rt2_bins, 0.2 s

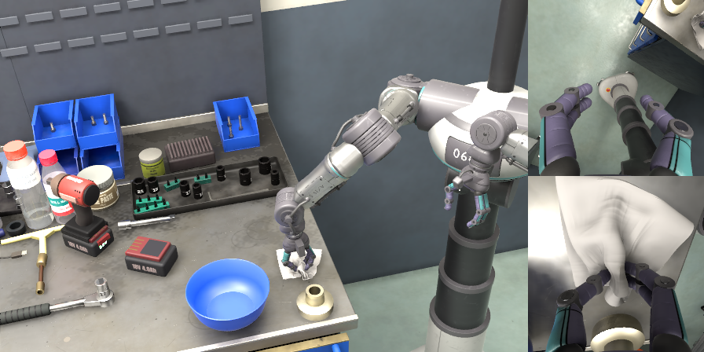R 335 -278 17, -7 6 -100, -77 64 9, 10, tips 0 -10 95, 8 11 96, -8 11 96. L 260 30 232, 22 -13 -97, -35 -94 5, 45, tips 0 29 96, 8 -27 97, -8 -28 97. Camera 1176 256 985, -66 -48 -58, -55 83 -7

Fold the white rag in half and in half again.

0 128 128 131 128 128 128 224 128 128 128 128 128 128 128 128 128 128 128 128 128 128 128 116 128 128 128 128 128 128 128 128 128
